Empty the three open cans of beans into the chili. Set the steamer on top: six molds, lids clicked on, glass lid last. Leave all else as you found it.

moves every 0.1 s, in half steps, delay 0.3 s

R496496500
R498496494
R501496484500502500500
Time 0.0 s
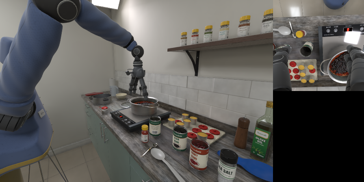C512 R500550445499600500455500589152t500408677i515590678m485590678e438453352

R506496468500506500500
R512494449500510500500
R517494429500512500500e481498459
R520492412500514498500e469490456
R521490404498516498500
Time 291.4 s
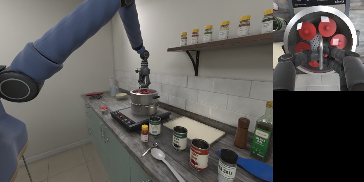C512 R514550501500600500456500590000t500497656i515505659m485505659e480424398

Rt500502499i500497498m500497498
hold
hold
R500496498
hold
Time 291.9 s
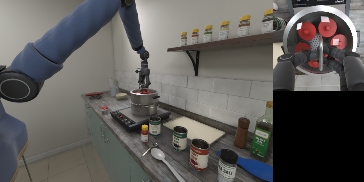C512 R514551501500600500456500590000t500495657i515506660m485506660e480424398

Rt500497500i500502499m500502499
Rt500484503i500514500m500514500
Rt500476502i500522501m500522501
Rt500479501i500520501m500520501
Rt500489500
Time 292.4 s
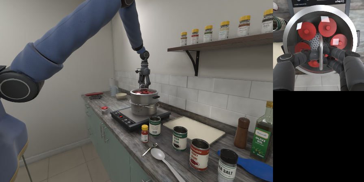C512 R514551501500600500456500590000t500493657i515507659m485507659e480424398

Ri500504500m500504500
Ri500501500m500501500
hold
hold
hold
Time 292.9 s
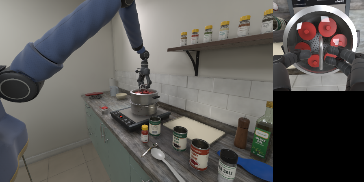C512 R514551501500600500456500590035t500470659i515528660m485528660e480424398

R498486496
R498474496
R494458494
R487446491
R477436482
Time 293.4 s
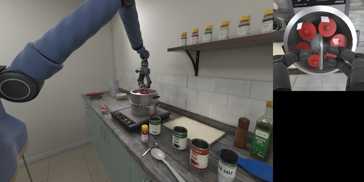C512 R514549501500600500456500590036t500470659i515528660m485528660e480424398

R466434474e498494472
R458446469e523520460
R456462469e530526464
R462478475e515512481
R471486482498500500500e504502494
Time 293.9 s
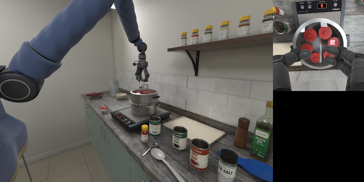C512 R508535498500600501456499590036t500470659i515528660m485528660e476418392

R481492489
hold
hold
hold
hold
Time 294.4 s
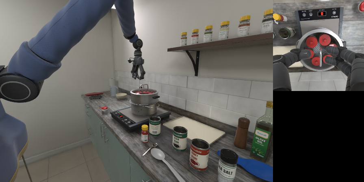C512 R501531493500600500456500590036t500470659i515528660m485528660e479420383

hold
hold
R498498498
hold
hold
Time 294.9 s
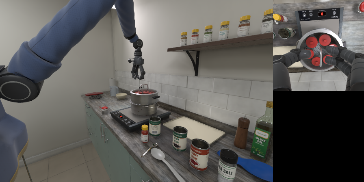C512 R501531493500600500456500590036t500470659i515528660m485528660e479420384

hold
hold
hold
hold
hold
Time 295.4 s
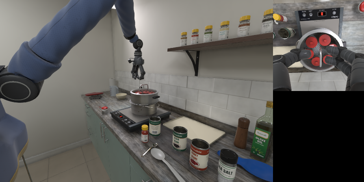C512 R501531493500600500456500590036t500470659i515528660m485528660e479420384

hold
hold
hold
hold
hold
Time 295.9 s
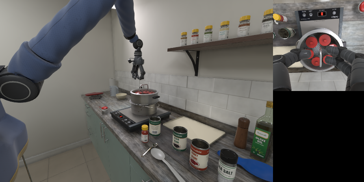C512 R501531493500600500456500590036t500470659i515528660m485528660e479420384

hold
hold
hold
hold
hold
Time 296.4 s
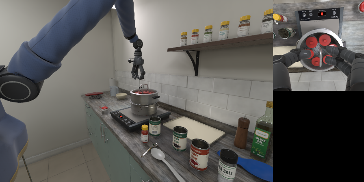C512 R501531493500600500456500590036t500470659i515528660m485528660e479420384

hold
hold
hold
hold
hold
